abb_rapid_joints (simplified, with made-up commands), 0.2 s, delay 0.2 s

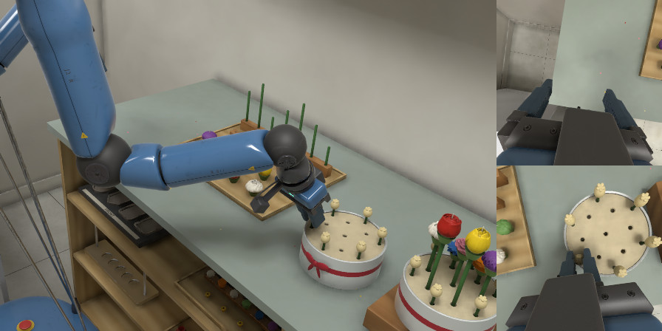R joints 47 6 102 19 -85 -39, 453 -509 99, 49 -5 -87, -9 -100 0, 17. L joints 4 -12 141 0 -105 -6, 400 238 194, 41 3 -91, -2 -100 -4, 94. Torso joints 705. Base. Camera -297 -1005 739, 63 58 -52, 71 -70 8
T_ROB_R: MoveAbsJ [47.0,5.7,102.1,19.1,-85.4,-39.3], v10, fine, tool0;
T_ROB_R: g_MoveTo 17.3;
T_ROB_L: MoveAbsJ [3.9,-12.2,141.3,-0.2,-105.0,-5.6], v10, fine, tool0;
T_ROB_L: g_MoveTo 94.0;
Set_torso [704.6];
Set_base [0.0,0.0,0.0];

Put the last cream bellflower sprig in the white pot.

T_ROB_R: MoveAbsJ [47.0,5.6,101.7,19.1,-84.8,-39.5], v10, fine, tool0;
T_ROB_R: g_MoveTo 32.7;
T_ROB_L: MoveAbsJ [3.8,-12.2,141.2,-0.2,-105.0,-5.6], v10, fine, tool0;
Set_base [-0.1,-0.1,0.0];
